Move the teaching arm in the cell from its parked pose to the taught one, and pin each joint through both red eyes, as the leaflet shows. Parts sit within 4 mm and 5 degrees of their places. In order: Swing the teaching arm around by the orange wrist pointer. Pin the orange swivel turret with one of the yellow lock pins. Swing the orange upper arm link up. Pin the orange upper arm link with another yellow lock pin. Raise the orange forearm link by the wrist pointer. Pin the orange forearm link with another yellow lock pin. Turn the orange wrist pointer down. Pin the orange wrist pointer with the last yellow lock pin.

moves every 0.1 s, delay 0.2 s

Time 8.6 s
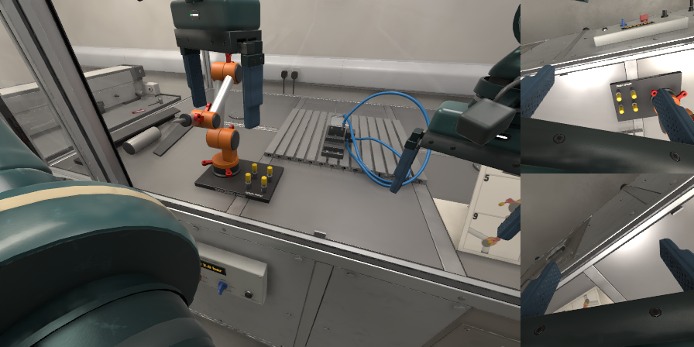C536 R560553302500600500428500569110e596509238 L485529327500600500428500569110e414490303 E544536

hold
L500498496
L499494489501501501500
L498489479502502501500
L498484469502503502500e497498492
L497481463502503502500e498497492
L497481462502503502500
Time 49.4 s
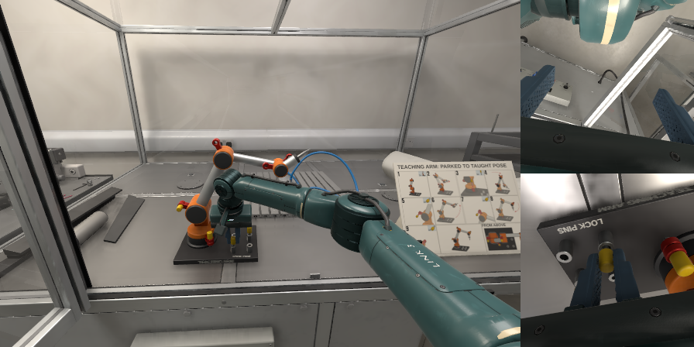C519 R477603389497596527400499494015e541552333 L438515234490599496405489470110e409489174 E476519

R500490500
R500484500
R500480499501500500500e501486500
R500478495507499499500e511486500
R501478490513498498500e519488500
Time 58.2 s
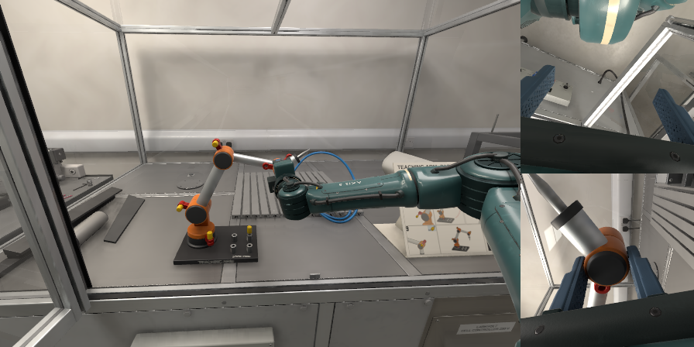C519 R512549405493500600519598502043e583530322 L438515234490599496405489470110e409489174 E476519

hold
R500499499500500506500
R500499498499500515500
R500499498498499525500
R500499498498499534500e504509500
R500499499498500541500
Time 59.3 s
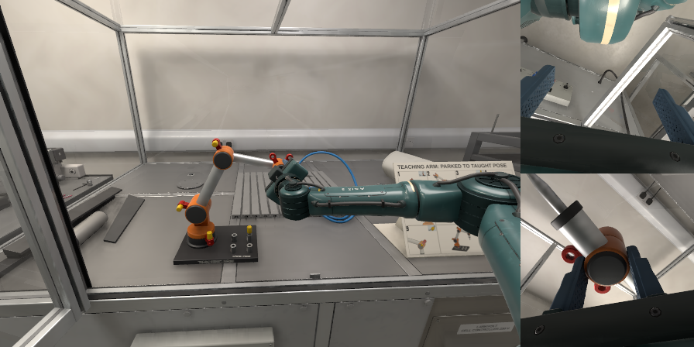C519 R512549404494499600432573496043e585538323 L438515234490599496405489470110e409489174 E476519

R499500500496499547500
R499501500496499546500
R498501499497499543500e501510500
R498501499498499538500
R498500498498499529500
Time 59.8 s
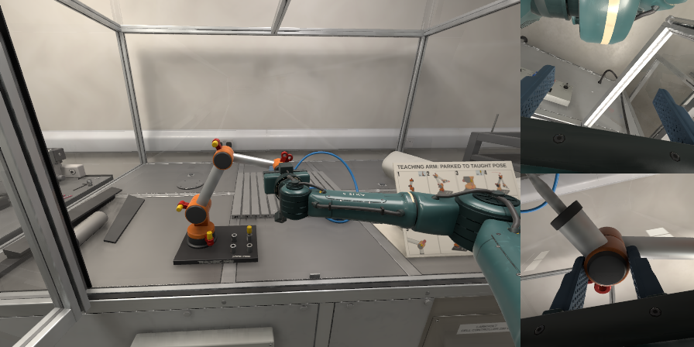C519 R512549404494499600401488494043e586547323 L438515234490599496405489470110e409489174 E476519

R498500497499499520500
R498500497499498511500
hold
hold
R497500498500498500514
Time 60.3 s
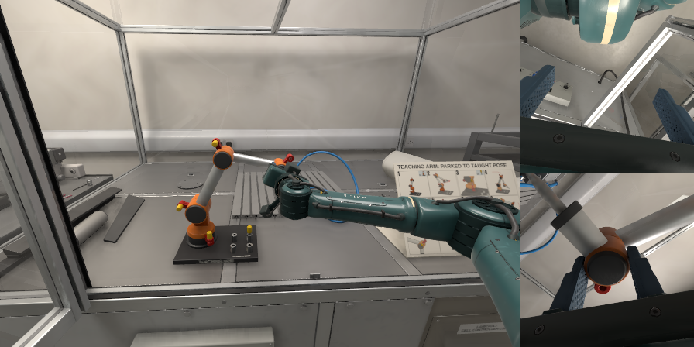C519 R513549404494500600410457495043e586549323 L438515234490599496405489470110e409489174 E476519

hold
hold
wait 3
R501500501
hold
R501500499
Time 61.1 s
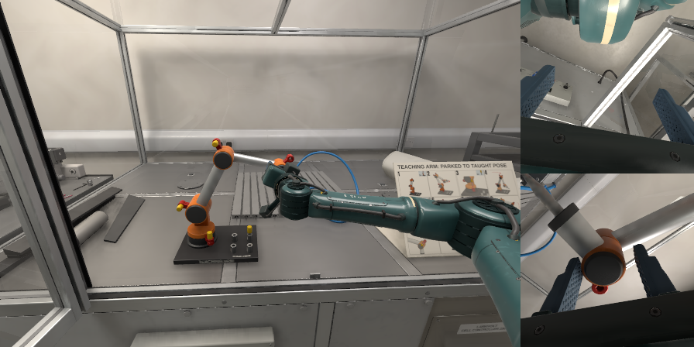C519 R512549403493500600410457494057e586549323 L438515234490599496405489470110e409489174 E476519

R500500492
R500500485
R499503479498499498500
R496507477495498497471
R490513482490497495500e500493500 Le500499500
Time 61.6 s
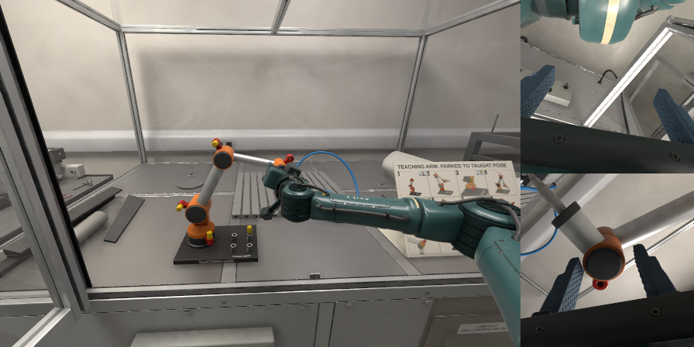C519 R512549399492500600410457493057e588549322 L438515234490599496405489470110e409489174 E476519

R486518489486495493500
R484521491484494492500
R483522491484494492500
R483521491483494492500
R484521492483494492500
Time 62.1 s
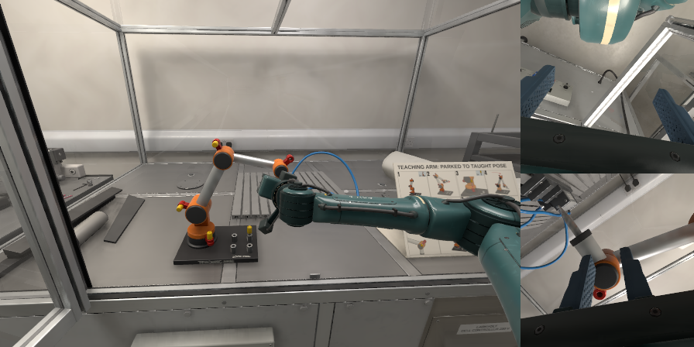C519 R507557391486520597406466494028e587547322 L438515234490599496405489470110e409489174 E476519

R486521494484494492500
R487521497484494492500e487494506
R489521503483494492500e486492506
R490521507483494492500
R491521510484494492500
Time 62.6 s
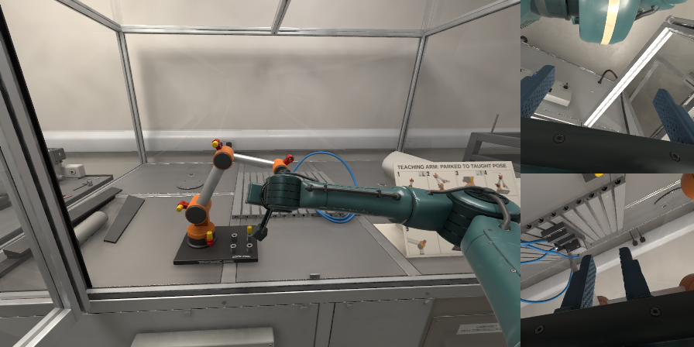C519 R498570388482554582402479492028e580544326 L438516234489599496405489470110e409489174 E476519

R491520511484494492500
R492520511484494492500
R493519510484494492500
R493519510483494492500
R493520510484494492500
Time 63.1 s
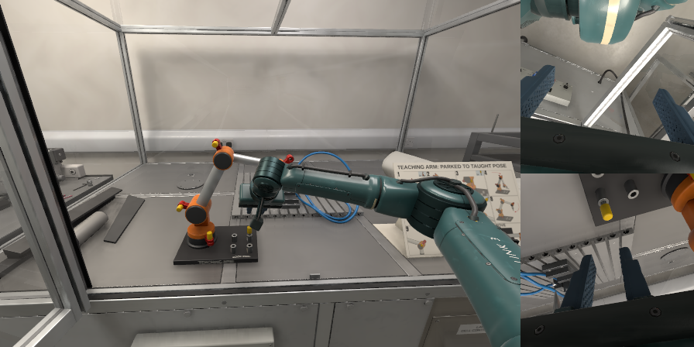C519 R493579393483576563401490486028e571543329 L438515234490599496405489470110e409489174 E476519

R493521510486495493500
R494522510489496495500
R496522510494498497500
R497524510498499499500
R498522509e491507501
